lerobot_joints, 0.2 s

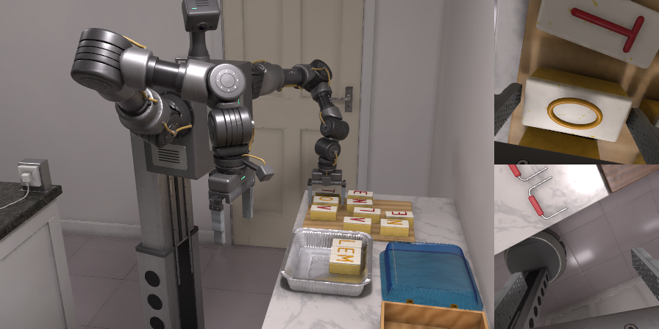R joints -21 128 20 114 -69 29 133, 412 -480 419, 0 0 -100, 0 -100 0, 110. L joints 75 76 -124 117 -46 -23 49, 282 476 49, 0 0 -100, 96 28 0, 110. Torso joints 913. Base. Camera 910 -1368 932, -43 83 -35, 89 45 -3
{"right_j1.pos": -20.6, "right_j2.pos": 127.9, "right_j3.pos": 19.6, "right_j4.pos": 114.4, "right_j5.pos": -69.0, "right_j6.pos": 29.3, "right_j7.pos": 133.4, "right_grip.pos": 100, "left_j1.pos": 74.8, "left_j2.pos": 76.0, "left_j3.pos": -124.2, "left_j4.pos": 116.7, "left_j5.pos": -45.5, "left_j6.pos": -22.9, "left_j7.pos": 48.7, "left_grip.pos": 100, "t1.pos": 912.8, "forward.pos": 0.0, "left.pos": 0.0, "turn_left.pos": 0.0}

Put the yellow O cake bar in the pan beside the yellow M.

{"right_j1.pos": -20.7, "right_j2.pos": 127.9, "right_j3.pos": 19.6, "right_j4.pos": 114.3, "right_j5.pos": -68.9, "right_j6.pos": 29.3, "right_j7.pos": 133.4, "right_grip.pos": 100, "left_j1.pos": 74.9, "left_j2.pos": 76.0, "left_j3.pos": -124.6, "left_j4.pos": 116.5, "left_j5.pos": -45.2, "left_j6.pos": -22.9, "left_j7.pos": 48.5, "left_grip.pos": 100, "t1.pos": 913.2, "forward.pos": 0.0, "left.pos": 0.0, "turn_left.pos": 0.0}
